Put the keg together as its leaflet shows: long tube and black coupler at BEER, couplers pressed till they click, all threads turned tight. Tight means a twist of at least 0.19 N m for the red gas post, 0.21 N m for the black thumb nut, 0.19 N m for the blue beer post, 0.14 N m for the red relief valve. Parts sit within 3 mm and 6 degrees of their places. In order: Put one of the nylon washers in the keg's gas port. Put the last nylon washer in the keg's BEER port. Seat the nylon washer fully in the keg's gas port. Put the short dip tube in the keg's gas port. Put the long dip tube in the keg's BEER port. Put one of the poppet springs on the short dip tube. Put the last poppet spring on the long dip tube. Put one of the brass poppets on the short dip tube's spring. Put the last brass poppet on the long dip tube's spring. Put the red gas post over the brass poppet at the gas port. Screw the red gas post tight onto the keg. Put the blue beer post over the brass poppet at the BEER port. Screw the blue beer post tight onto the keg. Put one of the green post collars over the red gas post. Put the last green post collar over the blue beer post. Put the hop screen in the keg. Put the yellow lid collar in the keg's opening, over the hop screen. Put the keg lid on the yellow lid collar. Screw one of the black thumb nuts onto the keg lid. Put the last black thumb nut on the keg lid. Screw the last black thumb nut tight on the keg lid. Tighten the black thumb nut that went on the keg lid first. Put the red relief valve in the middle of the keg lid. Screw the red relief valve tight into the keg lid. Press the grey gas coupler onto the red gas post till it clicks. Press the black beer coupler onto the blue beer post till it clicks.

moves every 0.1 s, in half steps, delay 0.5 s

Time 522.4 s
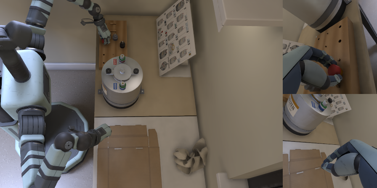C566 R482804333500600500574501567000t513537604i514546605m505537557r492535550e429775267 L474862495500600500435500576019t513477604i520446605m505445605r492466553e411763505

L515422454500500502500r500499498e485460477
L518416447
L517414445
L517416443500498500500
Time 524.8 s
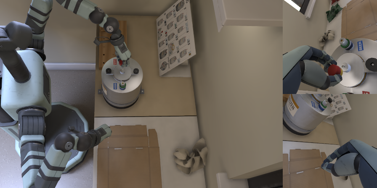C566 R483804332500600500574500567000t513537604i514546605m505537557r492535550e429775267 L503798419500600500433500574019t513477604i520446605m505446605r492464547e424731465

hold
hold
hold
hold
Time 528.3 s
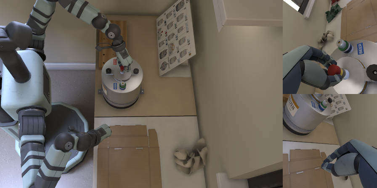C566 R482804333500600500574500567000t513537604i514546605m505537557r492535550e429775267 L504803417499600498433501574019t513477604i520446605m505446605r492464547e426732465

L498502502
hold
hold
hold
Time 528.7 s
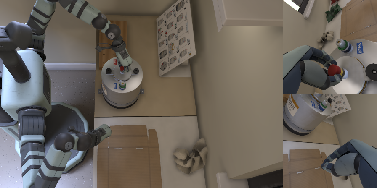C566 R482804333500600500574500567000t513537604i514546605m505537557r492535550e429775267 L504804417499600498433501574019t513477604i520446605m505446605r492464547e426733465

L498500500498514500500
L498500500498532500500
L498500500500550500500
L498500500500564500500
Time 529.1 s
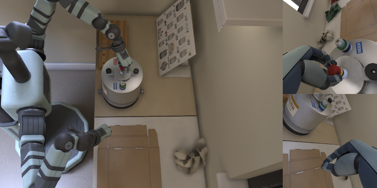C566 R482804333500600500574500567000t513537604i514546605m505537557r492535550e429775267 L504804418499600498433501574019t513478604i520446605m505446605r492464547e426733465

L498498498498576502500
L496498499498586502500
L496498499498590500500
L498496498498592500500
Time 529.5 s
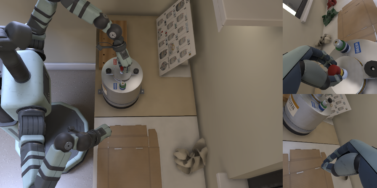C566 R482804333500600500574500567000t513537604i514546605m505537557r492535550e429775267 L504804418499600498446501584019t513478604i520447605m505446605r492464547e430735466

L498496498500588500500
L498496500500578500500
L496496501500548500500
L496498501500518500500
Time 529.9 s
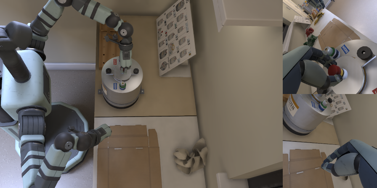C566 R483804333500600500574501567000t513537604i514546605m505537557r492535550e429775267 L504805418498600499493501600019t513478604i520447605m505446605r492464547e439741466

hold
hold
L498496500500498500500t499490498i499505499m500504499
L498496500500496500500t500497499i500502499m500501499
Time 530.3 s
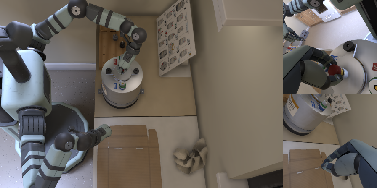C566 R483804333500600500574500567000t513537604i514546605m505537557r492535550e429775267 L504805418498600501555501583019t514478604i520446605m505446605r492464547e452753460

Lt500501500i500499500m500499500
hold
L496498501500498500500i500499500m500499500
L496498501500492500500t500501500i500499500m500499500
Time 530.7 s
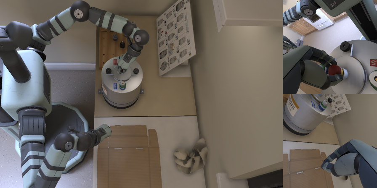C566 R482804333500600500574500567000t513537604i514546605m505537557r492535550e429775267 L504805418498600501562501579019t514478604i520446605m505446605r492464547e453754458

L496500501500464498500t500503500i500497500m500497500
L496500503502432498500t500506500i500493500m500493500r500501502
L495498503502418498500t499509499i500490500m500490500r500502505
L495498503502416498500t499506500r500502506
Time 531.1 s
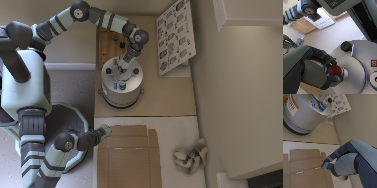C566 R482804332500600500574500567000t513537604i514546605m505537557r492535550e429775267 L504805418498600501560501580023t514480605i520445605m505445605r492464547e453754459

L496500503502416498500t499503500m500495500r500501505e442458524
L499500504500416498500r500500504
L499500504502418498500
L496500503502418498500
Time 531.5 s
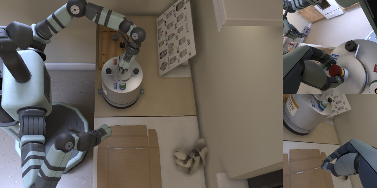C566 R483804333500600500574500567000t513537604i514546605m505537557r492535550e429775267 L504805417498600501530500596031t514484605i520440605m505440605r492465548e444745463

L496498503502416498500
L498498502502416498500
L498500502504416497500
L500498502504422497500
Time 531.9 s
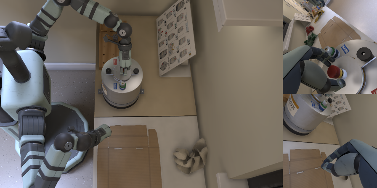C566 R482804333500600500574500567000t513537604i514546605m505537557r492535550e429775267 L503805418498600500467500594042t513489605i520434605m505434605r492466554e431736467

L506498501502452498500
L512498498
L516498497498498500500
L516498499
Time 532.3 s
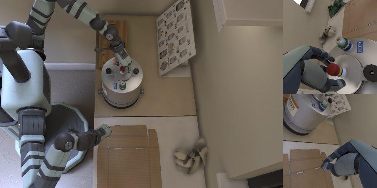C566 R482804333500600500574500567000t513537604i514546605m505537557r492535550e429775267 L503804418499600500418500557043t513489605i520434605m505433605r492466555e422729460

L513498505
L513498512
L517498511t500497500
L522500506t500495500
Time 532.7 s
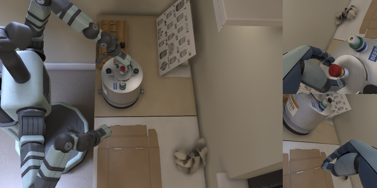C566 R482804332500600500574500567000t513537604i514546605m505537557r492535550e429775267 L505804417500600500405500531043t513489605i520434605m505433605r492466555e423728454

L522500496
L518500486t501494500
L508498480t502494500
L499498476t504495500
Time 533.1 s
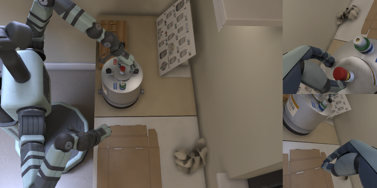C566 R482804332500600500574500567000t513537604i514546605m505537557r492535550e429775267 L508804418500600500405500530045t513491605i520434605m505433605r492466555e424728454

L491498475t506496500
L481500477t508499500
L472502483t509503500
L466502493t509508501
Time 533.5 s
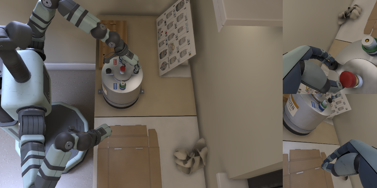C566 R483804333500600500574501567000t513537604i514546605m505537557r492535550e429775267 L513804418500600500405500531043t509489604i520434605m505433605r492466555e428730452

L467504507t507512502
L473504520t502514502
L485500526t498512501
L493500526t496508500
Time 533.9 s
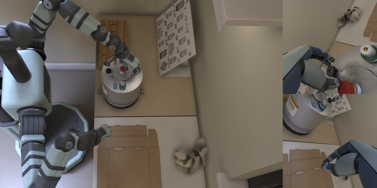C566 R483804333500600500574501567000t513537604i514546605m505537557r492535550e429775267 L513804413500600500405500531032t509478603i520434605m505433605r492466555e427729450

L503500524t494504500
L512500518t495499500
L517500511t497496500
L519498504t498495500
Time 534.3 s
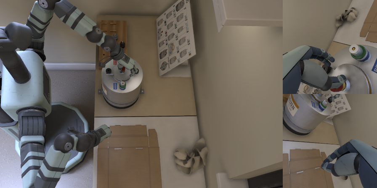C566 R482804332500600500574500567000t513537604i514546605m505537557r492535550e429775267 L508804413500600500405500531039t520485604i520434605m505433605r492466555e425728452

L520498496t499494500
L518498486t500493500
L510500480t502493500
L501500475t504494500
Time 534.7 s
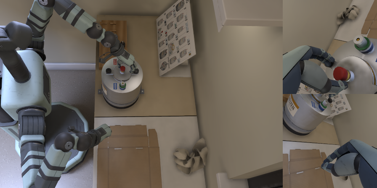C566 R483804333500600500574501567000t513537604i514546605m505537557r492535550e429775267 L508804418500600500405500531047t514493605i520434605m505433605r492466555e424728454

L491500475t506495500
L481500477t508497500
L472500483t509502500
L466502495t509507501
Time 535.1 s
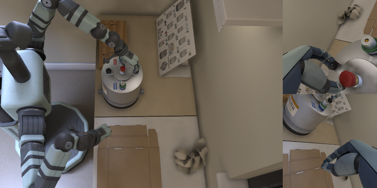C566 R483804333500600500574501567000t513537604i514546605m505537557r492535550e429775267 L513804418500600500405500531044t508490604i520434605m505433605r492466555e428730452

L467504507t507512502
L473504518t503514502
L483502526t499513501
L494500528t496509500
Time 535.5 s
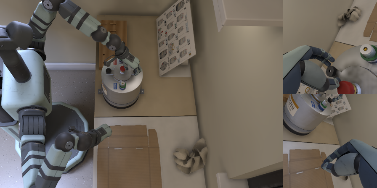C566 R483804333500600500574501567000t513537604i514546605m505537557r492535550e429775267 L513804413500600500405500531031t509477603i520434605m505433605r492466555e428729450

L505500524t495505500
L510498516t495501500
L506498509t496496500
Lt497495500
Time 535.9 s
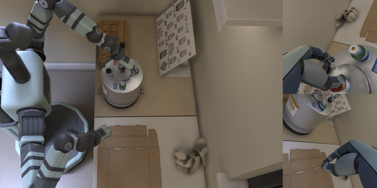C566 R482804332500600500574500567000t513537604i514546605m505537557r492535550e429775267 L508804413500600500405500531039t520485604i520434605m505433605r492466555e425728452

Lt498494500
Lt499494500
hold
Lt500495500
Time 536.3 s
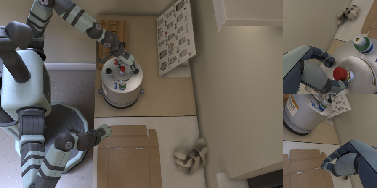C566 R483804333500600500574501567000t513537604i514546605m505537557r492535550e429775267 L508804418500600500405500531048t515494605i520434605m505433605r492466555e424728454

L505500503
L515500503t501495499
L520500498t501495499
L518498490t502495499
L513498483
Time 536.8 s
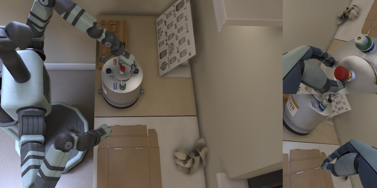C566 R482804333500600500574500567000t513537604i514546605m505537557r492535550e429775267 L509804419500600500405500531044t512490605i520434605m505433605r492466555e425729454

L503498477t504498500
L493500477t505499501
L485502477t507501501
L476502483t508505502
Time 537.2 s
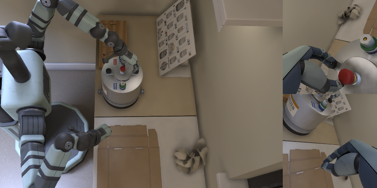C566 R483804333500600500574500567000t513537604i514546605m505537557r492535550e429775267 L512805419500600500405500531041t510487604i520434605m505433605r492466555e427729454

L469502490t508509502
L466504503t506512502
L471504516t502514501
L481502524t499512500
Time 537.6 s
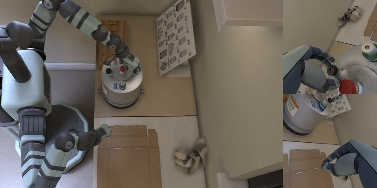C566 R483804333500600500574501567000t513537604i514546605m505537557r492535550e429775267 L514804415500600500405500531034t508480603i520434605m505433605r492466555e429730451

L489500527t496508499
L499500525t495504499
L506500519t495500500
L513498514t497496500
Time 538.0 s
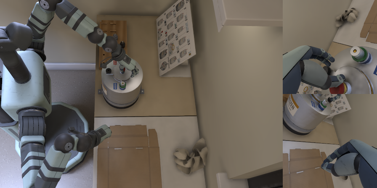C566 R482804332500600500574500567000t513537604i514546605m505537557r492535550e429775267 L508804413500600500405500531040t519486605i520434605m505433605r492466555e425728451

L518498509t498495500
L520498500t499494500
L518500490t500494500
L513500483t502494500
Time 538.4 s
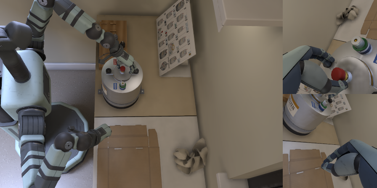C566 R483804333500600500574501567000t513537604i514546605m505537557r492535550e429775267 L508805418500600500405500531047t514493604i520434605m505433605r492466555e424728454

L506498478t504494500
L497498474t506494500
L486500474t508495500
L477500478t510499501
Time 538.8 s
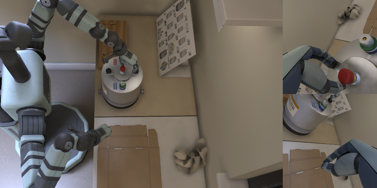C566 R482804333500600500574500567000t513537604i514546605m505537557r492535550e429775267 L512805419500600500405500531045t510491604i520434605m505433605r492466555e428730453

L469502486t510504501
L465504499t509509502
L468504515t505513502
L479502525t501513501
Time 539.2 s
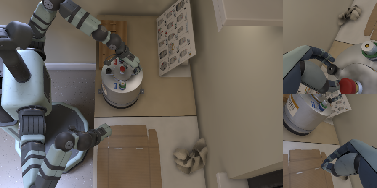C566 R483804333500600500574501567000t513537604i514546605m505537557r492535550e429775267 L514804415500600500405500531035t507481603i520434605m505433605r492466555e428730451

L489500527t498509500
L501500524t495506500
L508500519t494503500
L513500514t494500500
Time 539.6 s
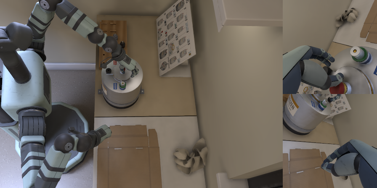C566 R482804332500600500574500567000t513537604i514546605m505537557r492535550e429775267 L509805412500600500405500531035t518481604i520434605m505433605r492466555e426729450

L518498509t495498500
L520498500t497496500
L519498492t498495500
L513500483t500494500
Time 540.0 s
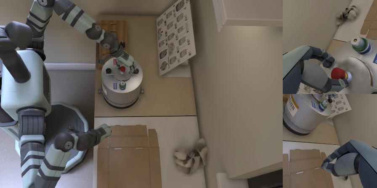C566 R482804333500600500574500567000t513537604i514546605m505537557r492535550e429775267 L508805418500600500405500531047t516493605i520434605m505433605r492466555e424728454

L506498478t502494500
L497498476t505494500
L487500476t508494501
L477500478t511496501e495496497
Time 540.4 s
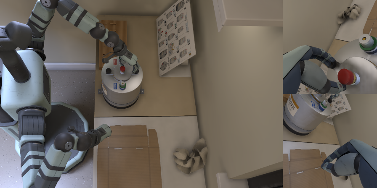C566 R482804333500600500574500567000t513537604i514546605m505537557r492535550e429775267 L512805418500600500405500531047t509493604i520434605m505433605r492466555e428730453

L468500484t513501501e492496502
L464502495t513508501e487494505
L465504509t510514502e488494509
L474504524t504516502e491498514
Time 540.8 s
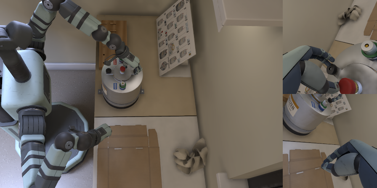C566 R483804333500600499574501567000t513537604i514546605m505537557r492535550e429775267 L514805415500600500405500531038t504484603i520434605m505433605r492466555e429730451

L490500529t499511501
L492502522t496506500
L484502513t495503500
L479500508t495499500
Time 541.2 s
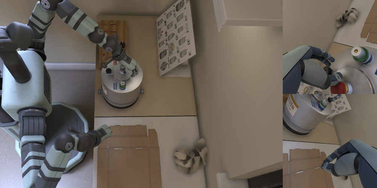C566 R482804332500600500574500567000t513537604i514546605m505537557r492535550e429775266 L508805413500600500405500531035t519481604i520434605m505433605r492466555e426728452

L481498506t496497500
L487498505t497496500
hold
hold
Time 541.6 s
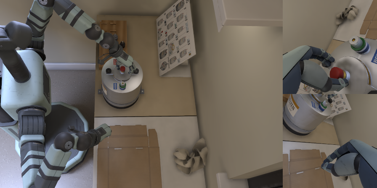C566 R483804333500600500574501567000t513537604i514546605m505537557r492535550e429775267 L506805417500600500405500531046t518492605i520434605m505433605r492466555e424728454

hold
hold
hold
L498496498t500497500i499504500m500503500
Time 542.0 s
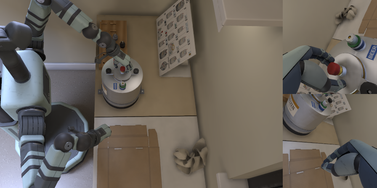C566 R482804332500600500574500567000t513537604i514546605m505537557r492535550e429775267 L503805418500600500405500531043t513489605i520434605m505433605r492466555e421727456

L499492496t500495500i499505500m500505500
Li500505500m500505500
L498498500500502500500t500495500i500505500m500505500
Lt500495500i500505500m500505500
L498500502500502500500t500495500i500505500m500505500
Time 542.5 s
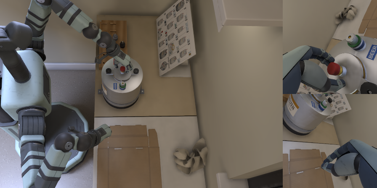C566 R482804332500600500574500567000t513537604i514546605m505537557r492535550e429775267 L503805418500600500405500531042t513488605i520434605m505433605r492466555e421727456

Lt500495500i500505500m500505500
L498498502500502500500t500494500i500505500m500505500
Lt500494500i500503500m500503500
L496498501500504498500t500492498i499504499m500503499
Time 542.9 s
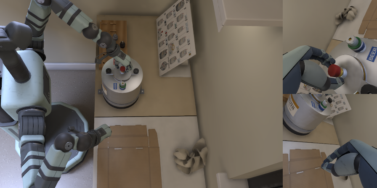C566 R482804332500600500574500567000t513537604i514546605m505537557r492535550e429775267 L504804417500600500405500531032t513484605i520439605m505439605r492466555e421727455

L496500501500516498500t502479493i498510497m499509496r500500498
L496500501500530500500t504468485i498516494m499515493
L498498500498546502500t504466483i498518493m499517492r500500498
L498498500498558500500t504466483i497520492m500518492r500500498
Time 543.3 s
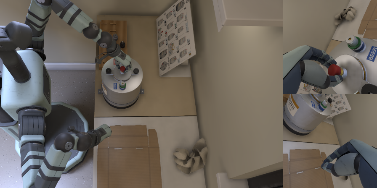C566 R483804332500600500574500567000t513537604i514546605m505537557r492535550e429775267 L504804417500600500405500533022t513479605i520445606m505444606r492466555e422727456

L498496498498564500500r500500498
L498496498500568500500t503466483r500500498
L498496498498576500500r500500498
L498496498498586500500
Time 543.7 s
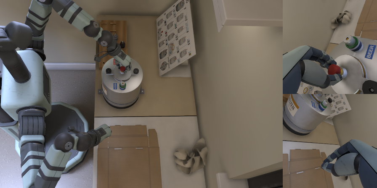C566 R482804333500600500574500567000t513537604i514546605m505537557r492535550e429775267 L504805417500600500412500547018t513475604i520445605m504445605r492466553e423729460

L498494498498592500500r500500498
L497494496498594500500
L497494496498592500500r500499498
L497494496500592498500
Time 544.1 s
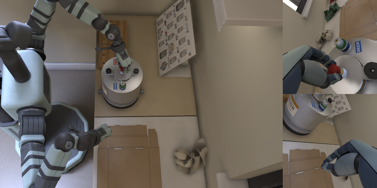C566 R483804333500600500574501567000t513537604i514546605m505537557r492535550e429775267 L504805418500600500439500579018t514476605i518446605m505446605r492466551e427733465

L497492496500594498500
L499492496498594500500t501465483r500499499
L500492498498598500500
L500492498500596500500e546554435
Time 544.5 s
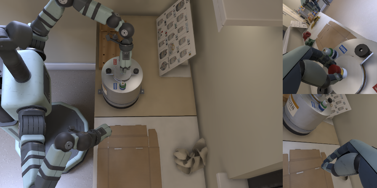C566 R483804333500600500574501567000t513537604i514546605m505537557r492535550e429775267 L504805418499600500510500599018t514476605i518446605m506446605r492466549e443744464

L500492498500560500500e526530450
L500492498500520500500e510512478
L498492498t499466483
hold
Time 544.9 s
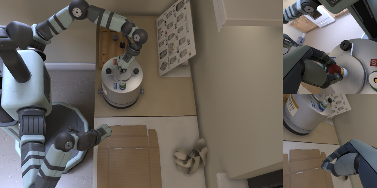C566 R483804333500600500574500567000t513537604i514546605m505537557r492535550e429775267 L504805418500600500566500575018t515476605i518446605m506446605r492465548e453754458

L498492498500498500500
L496498501500500500500
hold
L498498500t499466483i499520492m499518491
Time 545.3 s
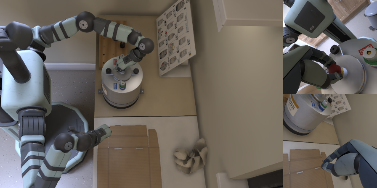C566 R482804332500600500574500567000t513537604i514546605m505537557r492535550e429775267 L504805418500600500593500538018t515475605i518445606m506446606r492464547e459761450

hold
L496500503500500500500
Li497518493m497519490
hold
